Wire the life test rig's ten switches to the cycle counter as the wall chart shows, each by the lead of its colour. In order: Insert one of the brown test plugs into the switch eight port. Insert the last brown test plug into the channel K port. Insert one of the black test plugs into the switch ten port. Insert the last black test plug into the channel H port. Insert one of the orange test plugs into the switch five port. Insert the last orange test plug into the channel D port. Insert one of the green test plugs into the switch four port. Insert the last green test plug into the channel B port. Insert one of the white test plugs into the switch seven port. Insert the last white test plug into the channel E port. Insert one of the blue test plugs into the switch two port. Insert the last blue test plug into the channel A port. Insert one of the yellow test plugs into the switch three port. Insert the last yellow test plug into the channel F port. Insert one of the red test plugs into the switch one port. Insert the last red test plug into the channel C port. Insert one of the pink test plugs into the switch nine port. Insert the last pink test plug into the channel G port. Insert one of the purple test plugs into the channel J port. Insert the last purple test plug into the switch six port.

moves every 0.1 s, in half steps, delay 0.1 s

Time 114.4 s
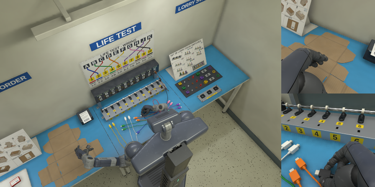C556 R486955492448577463443500582004t516534624i516561626m507544566r490541559l479541553e569930425 L371915397510577563599500485096t515512623i521394624m504394625r487393622l472396602e450926372

R506434503496502501500r499501499
R513416507482514504500e513496535
R521402513466526509500e516494544
R527408518458530509500
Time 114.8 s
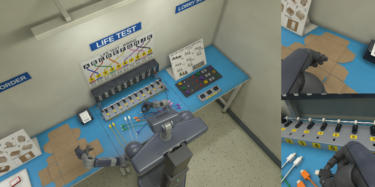C556 R488938493443572460449507586004t515534624i516561626m507544564r490542557l478541552e571930430 L371915397510577563599500485096t515512623i521394624m504394625r487393622l472396602e450926372

R529422522455532509500t500511497i501489497m500501499r500501499
R533438535453534510500t500509498i501491498
R536454546453534510500
R537470553453534510500
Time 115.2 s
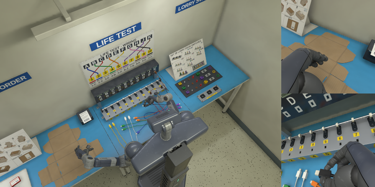C556 R494921500427552456471535589004t515534625i515561626m507545563r490542557l478541552e573928440 L371915397510577563599500485096t515512623i521394624m504394625r487393622l472396602e450926372

R536480555455534509500t501509497
R537488556456534510500
R536494555456534510500
R535498556455534509500
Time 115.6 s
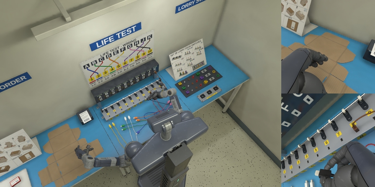C556 R502917513412531463489563577004t515534624i515562626m507545563r490542557l478541551e575925447 L371915398510577563599500485096t515512623i521394624m504394625r487393622l472396602e450926372

R530498558455534509500
R526498559455534509500e509482534
R523500562455534509500i502489496
R515500568456534510500t501511497i502488496
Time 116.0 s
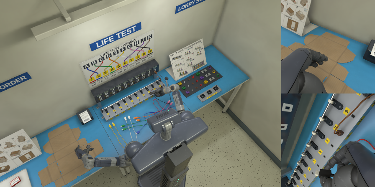C556 R508916527403513479501586551004t515534624i515562626m507545563r490542557l478541551e576922454 L371915398510577563599500485096t515512623i521394624m504394625r487393622l472396602e450926372

R504502571456534510500t502513496i502486495
R489504574455534509500t502515495i502485495r500501499
R477504578456534508500t502517494i502484494
R467504580462530507500t502519494i503482494
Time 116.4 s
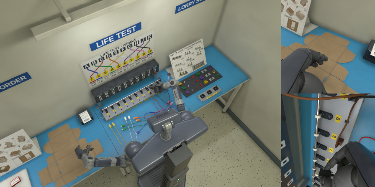C556 R507916545400502502503598518004t515534624i515561626m507545563r490543556l478541551e574916464 L371915398510577563599500485096t515512623i521394624m504394625r487393622l472396602e450926372

R463504575472522506500t502518494
R467500560486512503500
R475498543496506501500i503482493l500501499
R483498528
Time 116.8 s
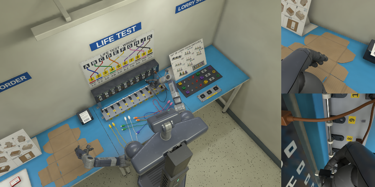C556 R499917561401500516500600500003t515535624i515561626m507545563r490543556l478541551e568906476 L371915398510577563599500485096t515512623i521394624m504394625r487393622l472396602e450926372

R489498517t502515495i503484494
R496498510501500499500t501510497i502490497
Rt501508498i501491498
Rl500499501
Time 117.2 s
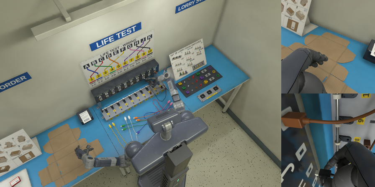C556 R497917565401500516500600500004t515535624i516561626m507545563r490543556l478542551e565902480 L371915398510577563599500485096t515512623i521394624m504394625r487393622l472396602e450926372

Rr500500501
hold
R500498500494502497500
R497496506487504493500
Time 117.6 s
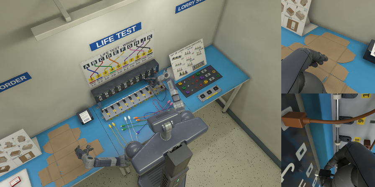C556 R497917564401500516500600500004t515534625i515561626m507545563r490543557l478541551e565902480 L371915398510577563599500485096t515512623i521394624m504394625r487393622l472396602e450926372

R494496509486504492500
R496496507
R499498504
hold
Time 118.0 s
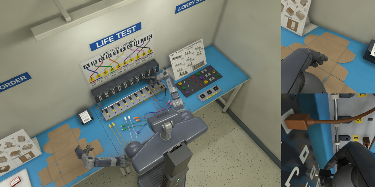C556 R496917567402506518505600492004t515534625i515561626m507545563r490543557l478541551e564898483 L371915398510577563599500485096t515512623i521394624m504394625r487393622l472396602e450926372

R501498499500500500500
hold
R500498497
R499498499
R497498503500500497500
